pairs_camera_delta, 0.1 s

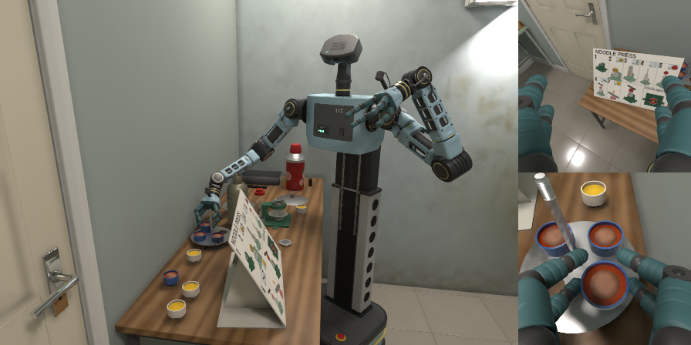R -230 213 1493, -15 78 -61, -98 -4 18, 27, tips 19 -24 130, 19 20 129, -19 32 131, -19 -32 131. L 311 -161 1040, -80 58 -18, -30 -11 95, 112, tips 19 66 131, 19 -66 131, -19 -66 131, -19 66 131. Base. Camera 684, -1 -96 -28

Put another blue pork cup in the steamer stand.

R: position x=+0 y=+3 z=+2 rotation rx=+0.0 ry=+0.1 rz=+0.0 grip=-1 thumb thumb_x=+0 thumb_y=+0 thumb_z=+0 index index_x=+0 index_y=+0 index_z=+0 middle middle_x=+0 middle_y=-12 middle_z=-3 ring ring_x=+0 ring_y=+12 ring_z=-2 | L: rotation rx=+0.1 ry=+0.0 rz=+0.0 | base forward=+0 left=+0 turn_left=+0.0
